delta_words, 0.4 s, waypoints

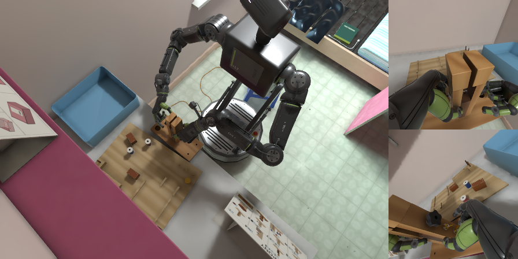R -128 1151 486, 58 26 -77, -81 25 -53, 36, tips 15 11 124, 15 81 125, 7 43 74, -10 40 66, -22 39 59. L -72 1122 422, -45 82 35, 61 0 79, 31, tips 14 -13 124, 16 -74 126, 7 -45 63, -10 -43 56, -22 -42 51. Base. Camera 1261, 1 93 36, 100 -1 0

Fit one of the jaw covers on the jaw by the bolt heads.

R left 15 up 9 away 11 tipaway 0 close 1t500500500i500500500m500501499r500499500l500500500 L right 10 up 3 near 9 tipaway 0 open 16t501510500i499487500m500501506r500501503l501502505 B500500500
